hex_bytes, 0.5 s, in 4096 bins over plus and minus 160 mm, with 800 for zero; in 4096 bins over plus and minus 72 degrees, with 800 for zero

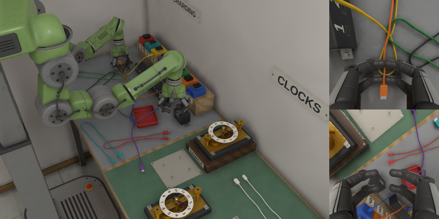R 31 1021 1105, -1 100 1, -100 -1 9, 21, tips 18 -18 131, 18 18 131, -18 18 130, -18 -18 130. L -236 1167 1598, 6 99 -14, -92 0 -38, 0, tips 19 5 129, 18 -4 130, -18 -6 128, -18 6 128. Base. Camera 1966, 0 68 74, 100 1 0

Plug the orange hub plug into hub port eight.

800800800800800800D628008008008008008008008008008008008009B68624E07EB7AD8A8FFF7FF86F88880077F8E480077F8C880088D8C5800800800
